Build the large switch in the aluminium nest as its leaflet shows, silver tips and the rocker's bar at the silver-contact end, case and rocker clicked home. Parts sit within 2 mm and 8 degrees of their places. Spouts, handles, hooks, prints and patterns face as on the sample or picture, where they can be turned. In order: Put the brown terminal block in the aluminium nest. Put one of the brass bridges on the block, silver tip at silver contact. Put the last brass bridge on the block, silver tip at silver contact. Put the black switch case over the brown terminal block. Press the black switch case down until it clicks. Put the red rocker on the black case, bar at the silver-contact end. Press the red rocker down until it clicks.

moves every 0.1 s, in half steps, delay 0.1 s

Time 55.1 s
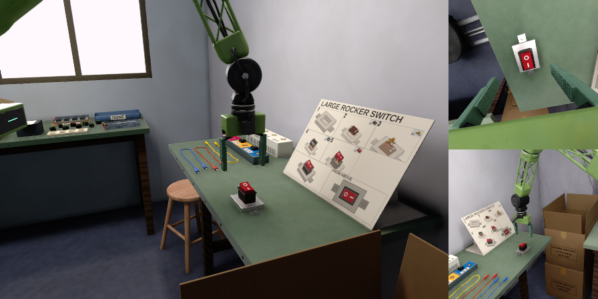C517 R510571450500600500594500533104e452408447

R500492500
hold
R500500500
hold
hold
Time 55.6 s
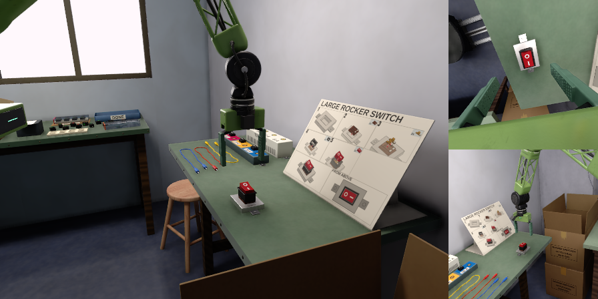C517 R510570450500600500594500533104e452407447

hold
hold
hold
hold
hold
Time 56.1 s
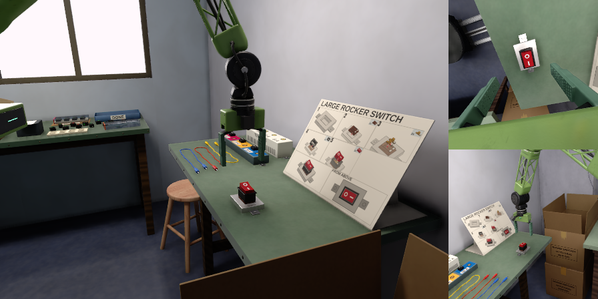C517 R510570450500600500594500533104e452407447

hold
hold
hold
hold
hold
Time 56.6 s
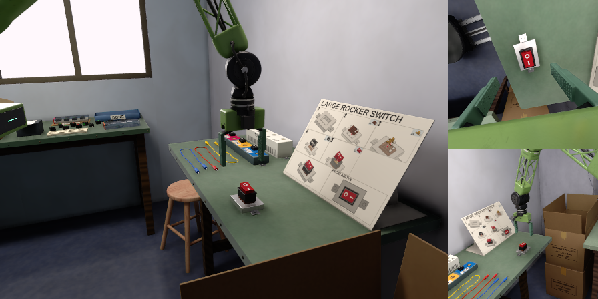C517 R510570450500600500594500533104e452407447

done
